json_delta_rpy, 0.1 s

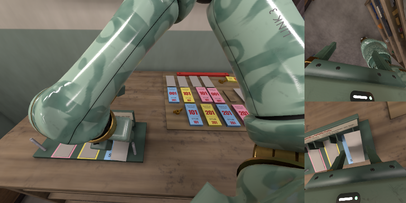R 413 -87 81, 30 -28 -91, -69 -73 -1, 62. L 320 404 58, 0 0 -100, 0 -100 0, 110. Base. Head -37 41. Camera 200 -50 385, 60 -45 -66, -60 -80 0

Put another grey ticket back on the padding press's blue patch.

{"right": {"position": {"x": 1.4, "y": -1.9, "z": -5.4}}}
